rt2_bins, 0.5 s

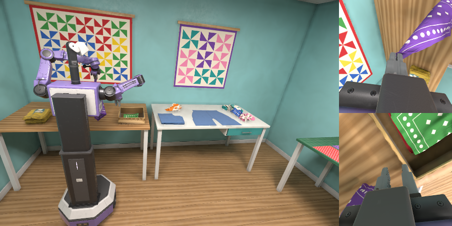R 462 -258 196, 22 -2 -98, -39 -92 -7, 27. L 389 -68 504, 61 15 -78, -79 24 -57, 1. Base. Camera -1305 -464 881, 90 -20 -39, -17 -98 9

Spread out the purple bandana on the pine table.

0 128 128 128 128 128 128 182 160 137 84 128 128 128 255 128 128 128
